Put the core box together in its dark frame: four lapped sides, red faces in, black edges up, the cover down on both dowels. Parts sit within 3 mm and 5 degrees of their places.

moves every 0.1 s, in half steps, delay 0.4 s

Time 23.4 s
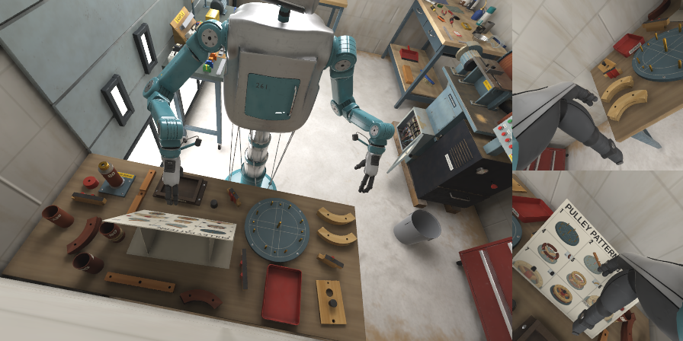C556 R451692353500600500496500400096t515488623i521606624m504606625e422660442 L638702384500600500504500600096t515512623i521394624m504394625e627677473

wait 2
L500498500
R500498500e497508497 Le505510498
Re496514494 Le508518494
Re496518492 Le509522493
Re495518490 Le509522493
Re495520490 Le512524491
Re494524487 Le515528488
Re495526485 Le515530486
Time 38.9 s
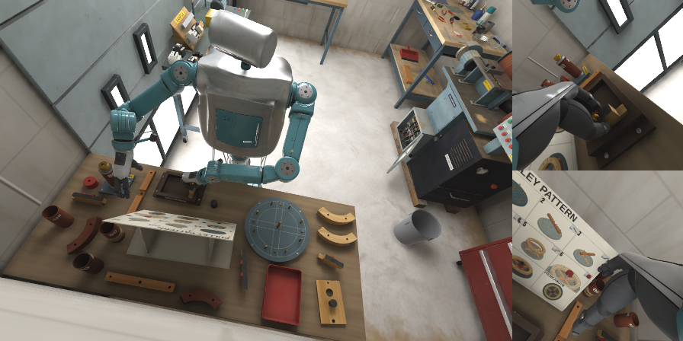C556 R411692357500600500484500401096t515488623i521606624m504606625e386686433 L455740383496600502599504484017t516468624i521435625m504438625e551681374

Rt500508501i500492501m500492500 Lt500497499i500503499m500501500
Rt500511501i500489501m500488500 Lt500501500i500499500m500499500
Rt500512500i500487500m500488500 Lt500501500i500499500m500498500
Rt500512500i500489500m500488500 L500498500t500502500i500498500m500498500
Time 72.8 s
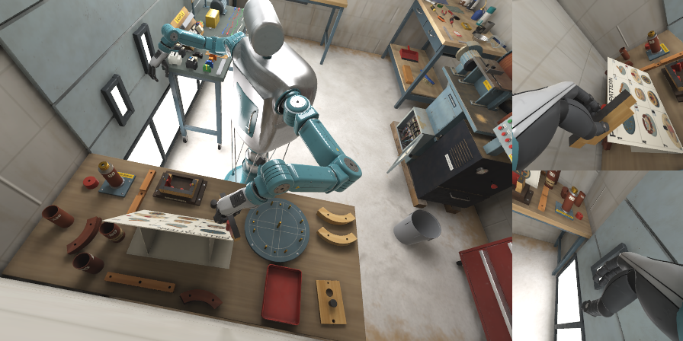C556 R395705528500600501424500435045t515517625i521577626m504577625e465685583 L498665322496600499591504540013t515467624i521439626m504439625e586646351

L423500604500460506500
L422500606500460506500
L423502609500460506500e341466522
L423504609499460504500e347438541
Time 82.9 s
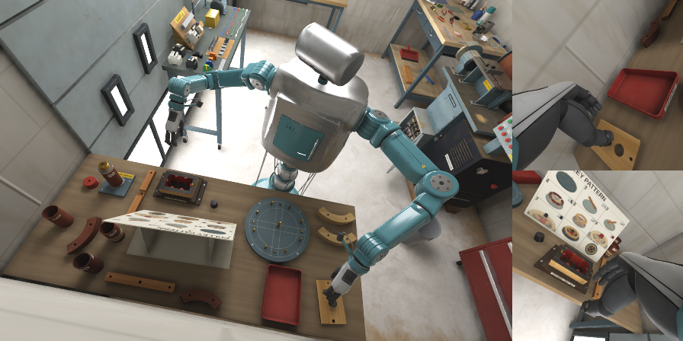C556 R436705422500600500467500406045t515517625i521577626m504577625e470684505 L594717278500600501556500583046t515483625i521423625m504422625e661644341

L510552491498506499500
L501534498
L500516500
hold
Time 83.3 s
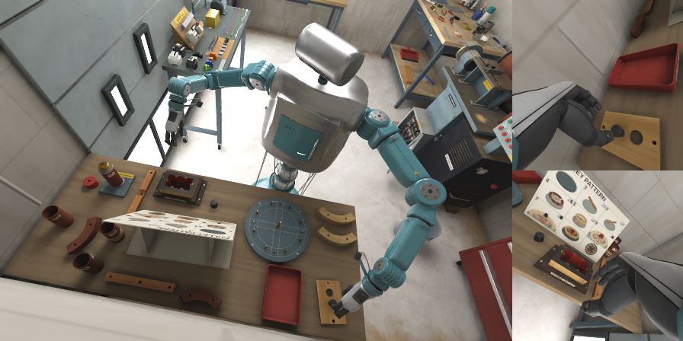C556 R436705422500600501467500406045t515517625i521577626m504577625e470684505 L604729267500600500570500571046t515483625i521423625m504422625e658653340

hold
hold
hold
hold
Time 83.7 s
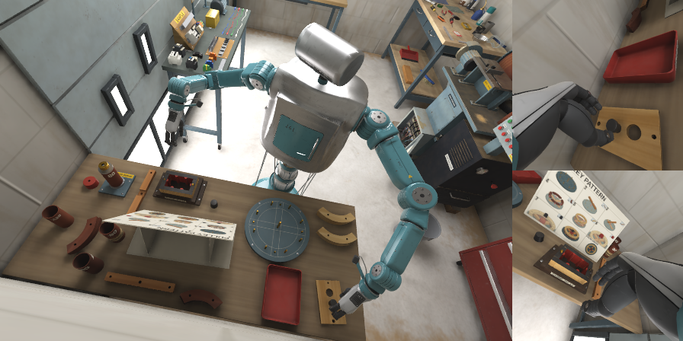C556 R436705422500600500467500406045t515517625i521577626m504577625e470684505 L605735267500600500571500570046t515483625i521423625m504422625e656659340

hold
L497498501
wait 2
L500504500t500498500m500501500
L500522500t500493500i500505500m500505500
L498542499
L500548500501500498500i500505500m500505500
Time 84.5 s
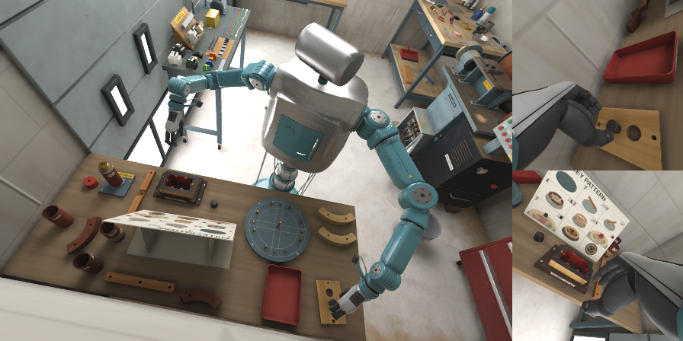C556 R436705422500600500467500406045t515517625i521577626m504577625e470684505 L605735267500600500571500570046t515483625i521423625m504422625e656659340

L500542500t500496500i500505500m500505500
L500532500500500500500t500496500i500505500m500505500
L500520500t500496500i500505500m500505500
L500512500t500495500i500505500m500505500
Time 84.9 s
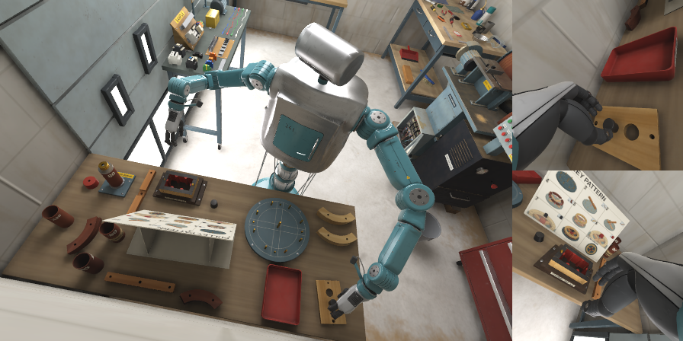C556 R436705422500600500467500406045t515517625i521577626m504577625e470684505 L605740267500600500571500570037t515478625i521426625m504426625e654662339

L500506500t499495500i500505500m500505500
Lt499495500i500505500m500505500
Lt500495500i500505500m500505500
Lt500499500i500505500m500505500
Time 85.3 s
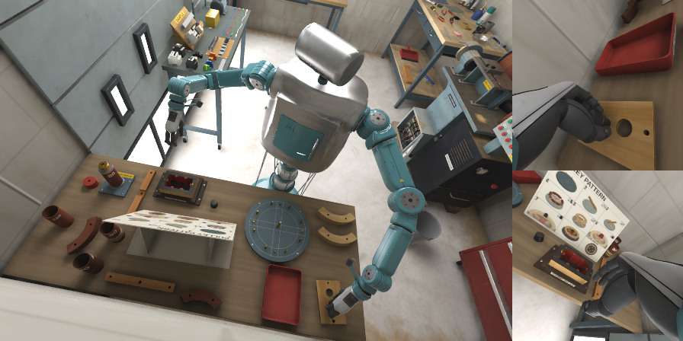C556 R436705422500600500467500406045t515517625i521577626m504577625e470684505 L605747267500600500571500570029t516475625i521431625m504431625e651667340

Lt500495498i500503499m500501499
L500502500t501488496i500506498m500503498
L500500500t502480493i500509496m500504497
L500492500t502481494i499510496m500506498
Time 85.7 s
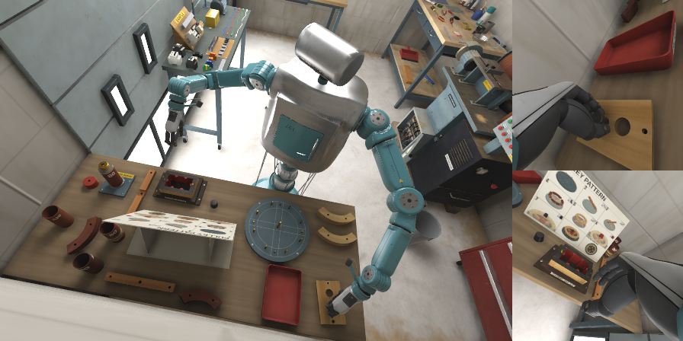C556 R436705422500600500467500406045t515517625i521577626m504577625e470684505 L605748267500600500571500570017t515470625i521438626m504438626e650667340

L500480500t501485496i499509497m501505498
L500456500t501489497i499507498
L500432500
L500404500t501488496i500509497e530438498
L500384500t501486496i500510497m500506498e533428503
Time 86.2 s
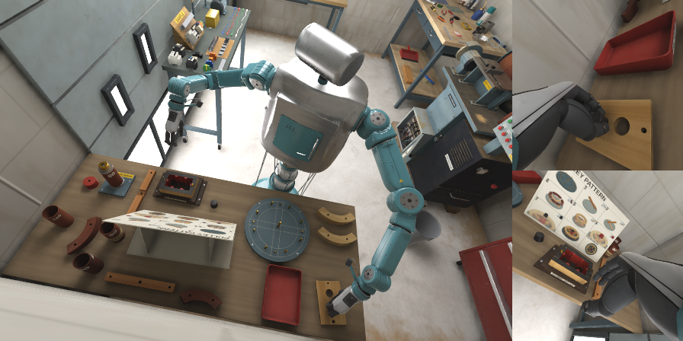C556 R436705422500600500467500406045t515517625i521577626m504577625e470684505 L605747267500600500571500570014t515467624i521439625m504438625e651667340

L500376500t501484495i499511496m500507497
L498380506i499511496
L496396528
L494414559
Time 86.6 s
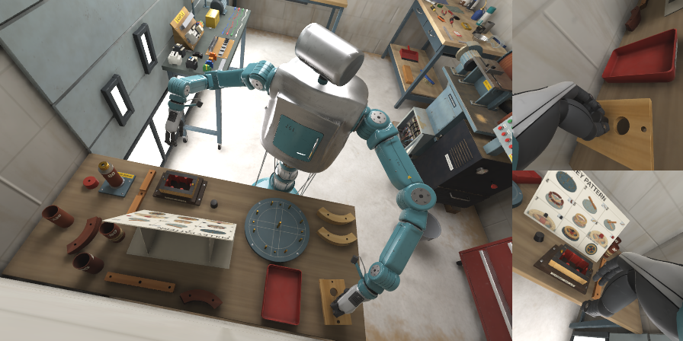C556 R436705422500600501467500406045t515517625i521577626m504577625e470684505 L605733267500600500571500570014t516467624i521438625m504437625e656658340

L489442590
L487466610
L485482620e560494540
L486490618e549500536
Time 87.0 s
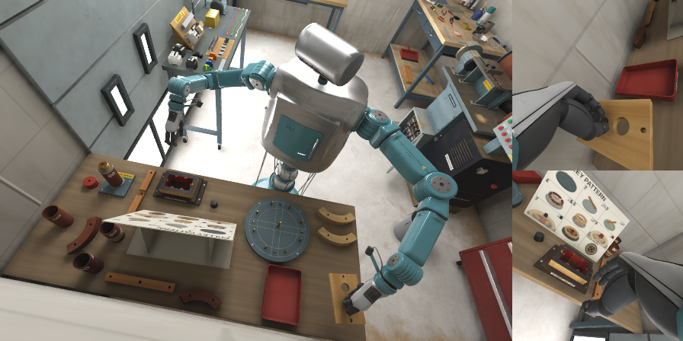C556 R436705422500600501467500406045t515517625i521577626m504577625e470684505 L604708269500600500571500570014t515467624i521439625m504438625e664646342

L487496595e535504527
L491500567e520506516
L494500534e510502508
hold
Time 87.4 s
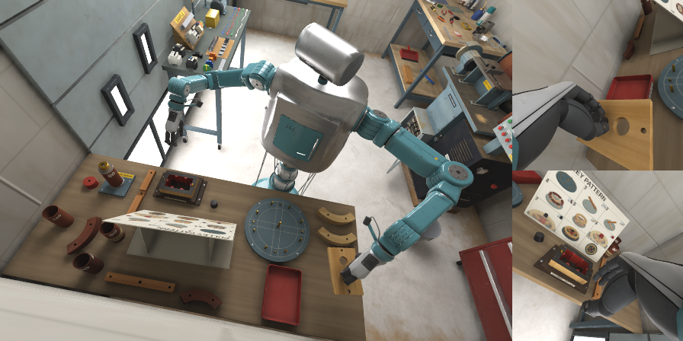C556 R436705422500600500467500406045t515517625i521577626m504577625e470684505 L602699291500600499571500570014t515467624i522439625m504438625e677642351

hold
L500502500
hold
hold
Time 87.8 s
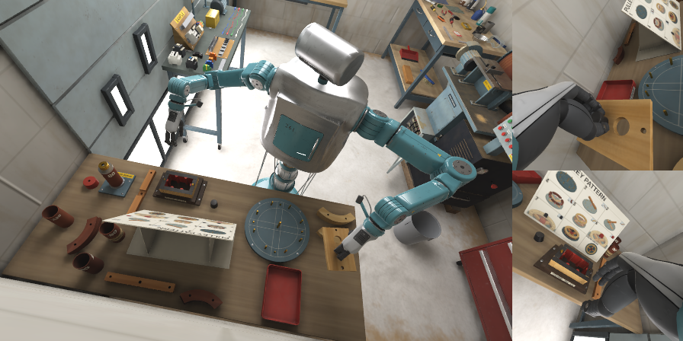C556 R436705422500600500467500406045t515517625i521577626m504577625e470684505 L600698306500600500571500570014t515467624i522439625m504438625e682643355

B500497498
B499489493
B499477485
B498466477
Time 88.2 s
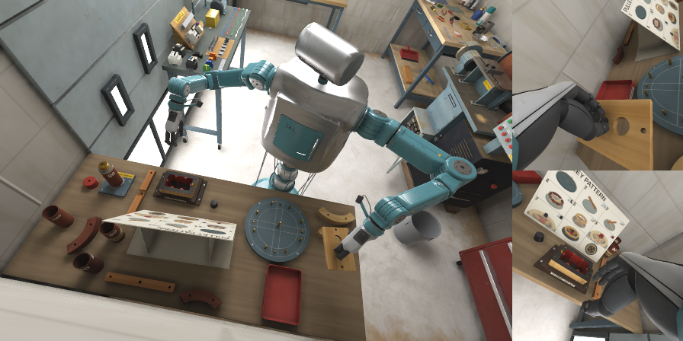C556 R436705422500600500467500406045t515517625i521577626m504577625e470684505 L600698307500600500571500570014t515467624i522439625m504438625e682643355

B496456470
B495448465
B495443461
B495439458
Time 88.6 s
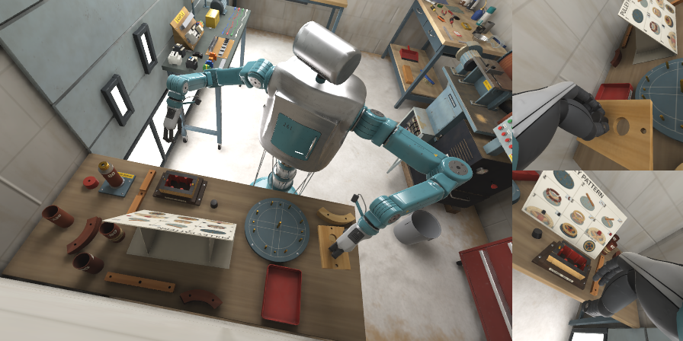C556 R434704426499600501465500406045t515517625i521577626m504577625e467684510 L595699308500600500572500569014t515467624i522439625m504438625e676643356

B494437457
B494438458
B495441460
B495446463
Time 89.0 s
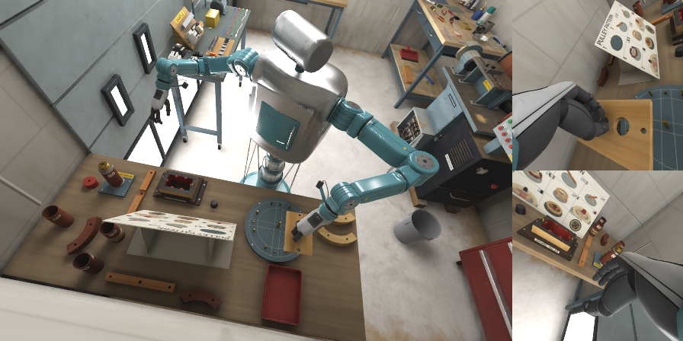C556 R412705457499600501455500411045t515517625i521577626m504577625e456684535 L559698322500600500580500560014t515467624i522439625m504438625e647643359

B496453468
B497462474
B498472481
B499483488
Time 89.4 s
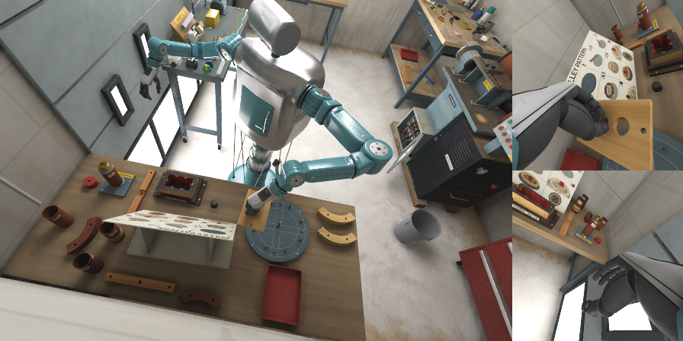C556 R391705497500600500443500418045t515517625i521577626m504577625e446684568 L519698343500600500587500549014t515467624i522439625m504438625e612643368

hold
hold
hold
hold
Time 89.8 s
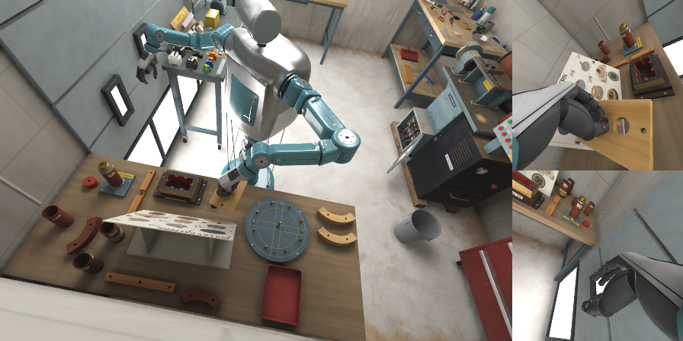C556 R381705523500600500437500423045t515517625i521577626m504577625e442684589 L496698359501600500591499542014t515467624i522439625m504438625e590643376

hold
L481496510500484500500
L464496517500464500500
L444498527500446500500
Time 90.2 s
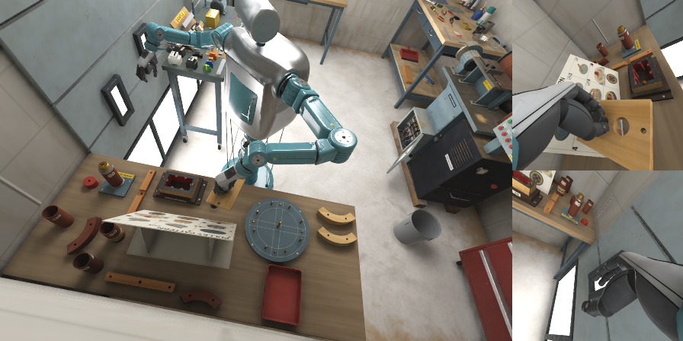C556 R381705525500600501436500423045t515517625i521577626m504577625e441684591 L495699359500600500591500541014t515467624i522439625m504438625e588643377

L429498534498434499500
L421500538497428501500
L422502536497426503500e350478493
L423508536497426501500e344482510
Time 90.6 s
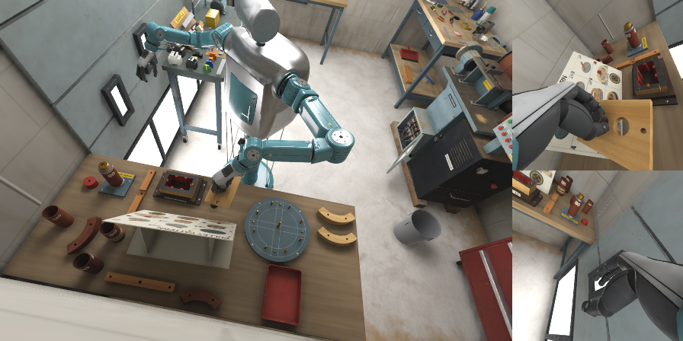C556 R381705525500600501436500423045t515517625i521577626m504577625e441684591 L492698361500600500587500549014t515467624i522439625m504438625e584642375

L423512536498426499500m501508497e342496527
L421516538498428499500e349508542
L421522538497428501500
L423530538497428501500
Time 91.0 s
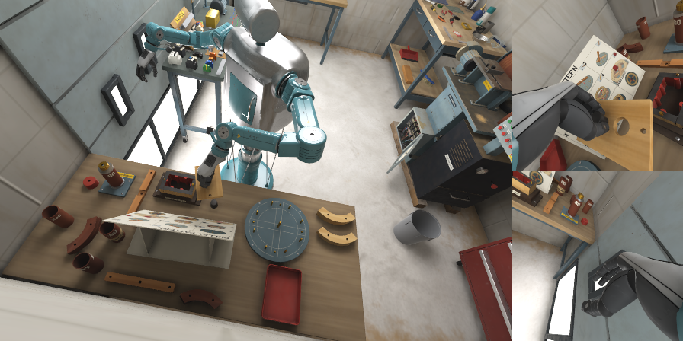C556 R381705525500600501436500423045t515517625i521577626m504577625e441684591 L475698369500600499548501588014t515467624i522439625m504438625e556637371

L427542538498430499500
L434548532498440499500
L446558526498450499500
L457560519499458502500
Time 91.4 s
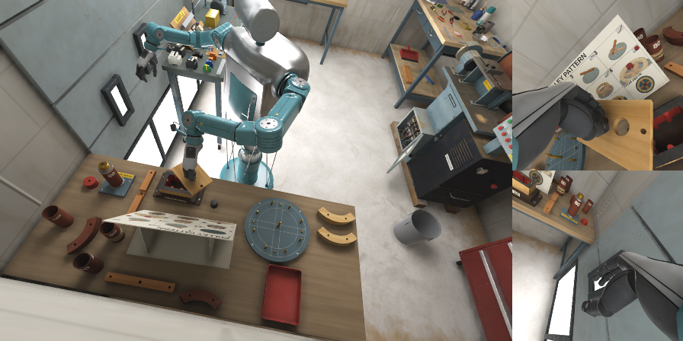C556 R381705525500600501436500423045t515517625i521577626m504577625e441684591 L458702376501600498495502600014t515467624i522439625m504438625e524639379

L473560511499474502500
L486556504497488501500e478550543
L496542499e493540521
L499526497e499524508
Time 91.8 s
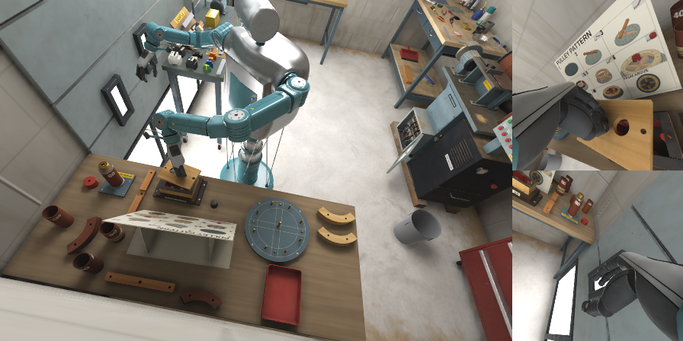C556 R381705525500600501436500423045t515517625i521577626m504577625e441684591 L444713384504600498451503587014t515467624i522439625m504438625e500650398

hold
L500502500
hold
hold
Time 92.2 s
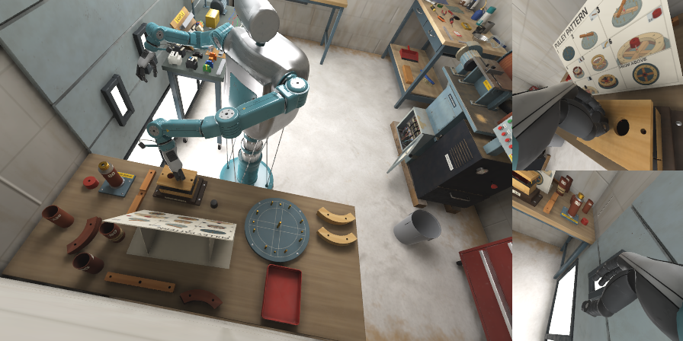C556 R381705525500600501436500423045t515517625i521577626m504577625e441684591 L440724385504600498440504580014t515467624i522439625m504438625e494661409

hold
hold
hold
hold
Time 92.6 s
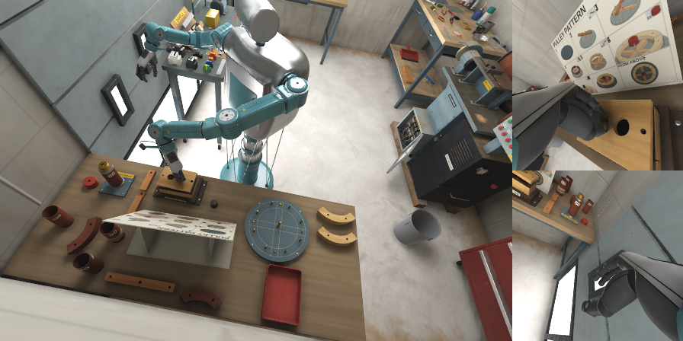C556 R381705525500600501436500423045t515517625i521577626m504577625e441684591 L440726385503600498440504580014t515467624i522439625m504438625e494662409

L503500499
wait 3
L501506496501498498500
L504512495
L503516497502498501500
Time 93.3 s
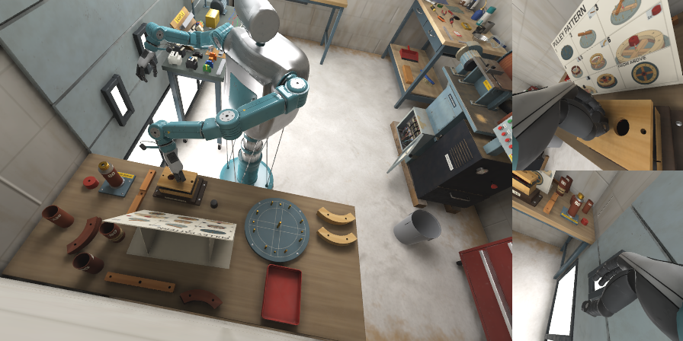C556 R381705525500600501436500423045t515517625i521577626m504577625e441684591 L440726385503600498440504580014t515467624i522439625m504438625e494662409

L501514498
L500512500500500500500
L499512502
L500512500
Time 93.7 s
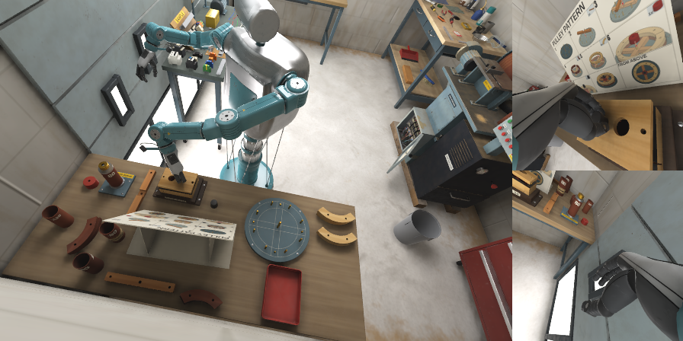C556 R381705525500600501436500423045t515517625i521577626m504577625e441684591 L441727384504600498440504580014t515467624i522439625m504438625e494663410

L501510498
L500506500
hold
hold
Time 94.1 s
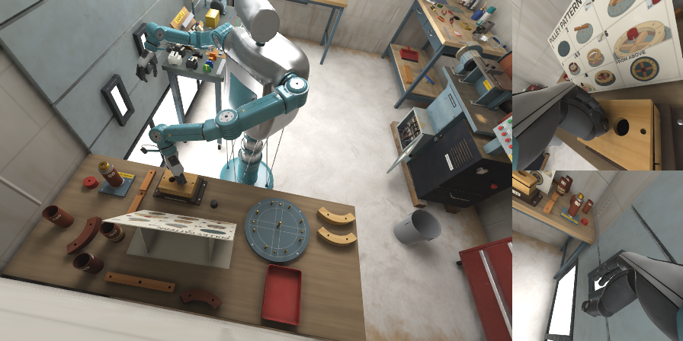C556 R381705525500600501436500423045t515517625i521577626m504577625e441684591 L441730384504600499439503580014t515467624i522439625m504438625e494664411

L501506498t501488496i499508497m500506497
Lt500496499i500503499m500502499
Lt500501500i500499500m500499500
Lt500501500i500498500m500498500
L502500501t500501500i500497500m500498500
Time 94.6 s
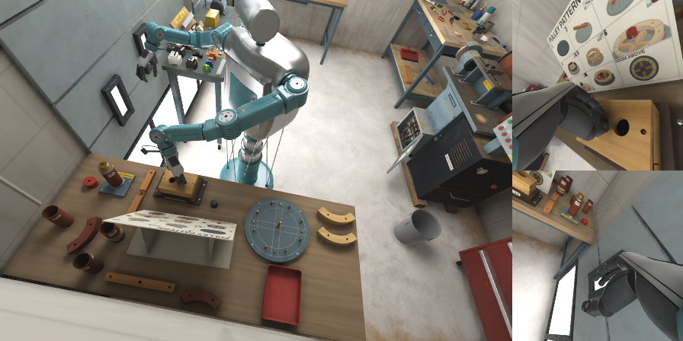C556 R381705525500600501436500423045t515517625i521577626m504577625e441684591 L440731384504600499439503580014t515467624i522439625m504438625e493665412

L502490501t500502500i500497500m500497500
L500470500t499506500i500494500m500494500
L500446500t499513500i500489501m500489501
L500412500t500520499i500484501m500484500
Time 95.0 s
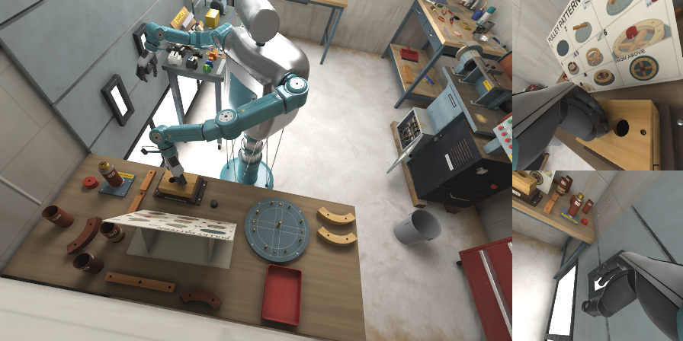C556 R381705525500600501436500423045t515517625i521577626m504577625e441684591 L441731384504600499439503580017t516469624i522438625m504436625e493665412

L500390500t500515500
L500402500t500507500m500493500
L500432500i499497500e500458494
L500466500
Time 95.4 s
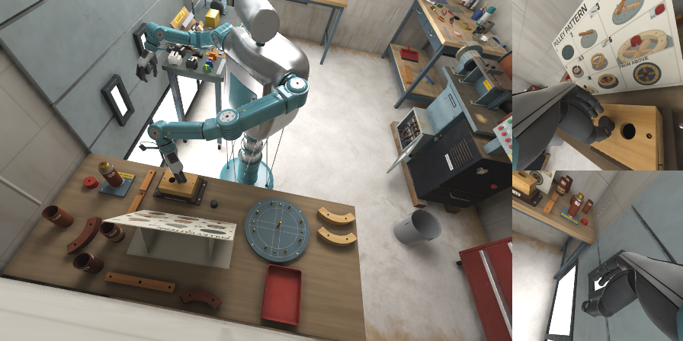C556 R381705525500600501436500423045t515517625i521577626m504577625e441684591 L441723384504600499439503580035t515478624i522429625m504428625e494662408

hold
hold
hold
hold
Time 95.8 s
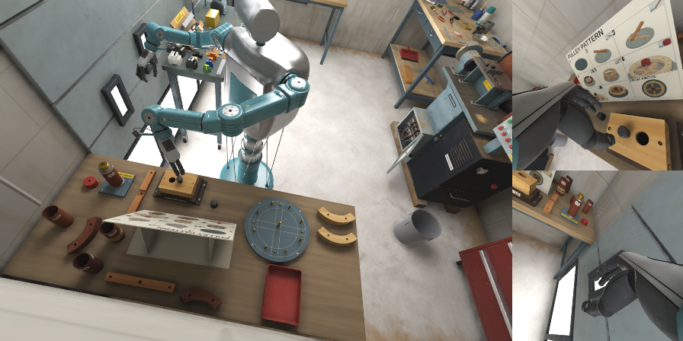C556 R381705525500600501436500423045t515517625i521577626m504577625e441684591 L441704384503600499439503580055t515489624i521419626m504418625e496651404

hold
hold
hold
hold
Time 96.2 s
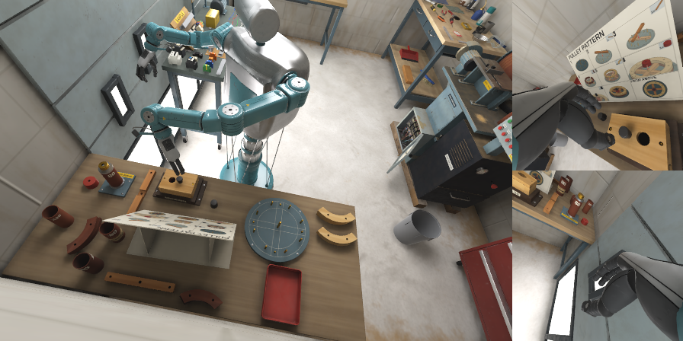C556 R381705525500600501436500423045t515517625i521577626m504577625e441684591 L441704384504600499439503579055t515489624i521419626m504418625e496650404

hold
hold
hold
hold
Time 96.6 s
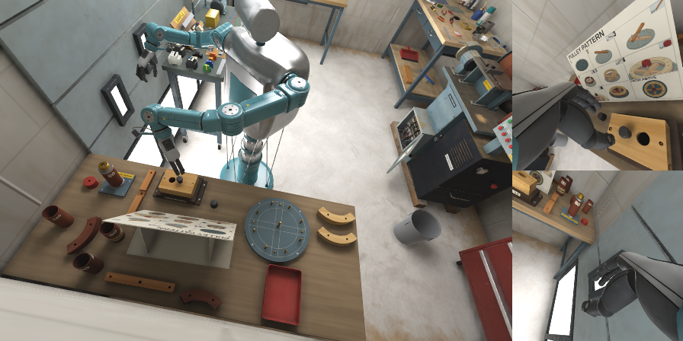C556 R381705525500600501436500423045t515517625i521577626m504577625e441684591 L441704384504600499439503579055t515489624i521419626m504418625e496650404

done
